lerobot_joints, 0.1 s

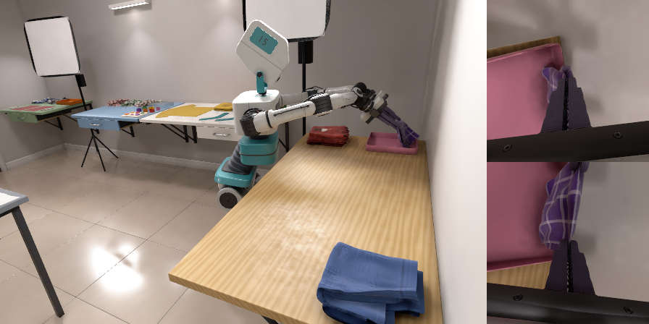R joints 104 -1 -104 62 -121 61 -5, 725 37 909, 80 3 -60, 59 -17 79, 3. L joints 89 32 -77 71 -115 52 117, 760 162 907, 75 -24 -61, 59 -16 79, 3. Torso joints 188. Base. Camera 305 -1523 1369, -22 90 -38, 98 20 -8
{"right_j1.pos": 104.3, "right_j2.pos": -0.7, "right_j3.pos": -103.9, "right_j4.pos": 61.6, "right_j5.pos": -121.3, "right_j6.pos": 61.3, "right_j7.pos": -5.4, "right_grip.pos": 2, "left_j1.pos": 88.7, "left_j2.pos": 32.5, "left_j3.pos": -77.3, "left_j4.pos": 71.3, "left_j5.pos": -115.3, "left_j6.pos": 52.4, "left_j7.pos": 117.0, "left_grip.pos": 2, "t1.pos": 188.2, "forward.pos": 0.0, "left.pos": 0.0, "turn_left.pos": 0.0}

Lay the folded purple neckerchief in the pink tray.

{"right_j1.pos": 104.3, "right_j2.pos": -0.1, "right_j3.pos": -102.8, "right_j4.pos": 64.2, "right_j5.pos": -118.6, "right_j6.pos": 63.8, "right_j7.pos": -5.3, "right_grip.pos": 1, "left_j1.pos": 88.6, "left_j2.pos": 34.5, "left_j3.pos": -77.4, "left_j4.pos": 74.4, "left_j5.pos": -112.9, "left_j6.pos": 55.7, "left_j7.pos": 116.8, "left_grip.pos": 3, "t1.pos": 187.9, "forward.pos": 0.0, "left.pos": -0.1, "turn_left.pos": 0.0}
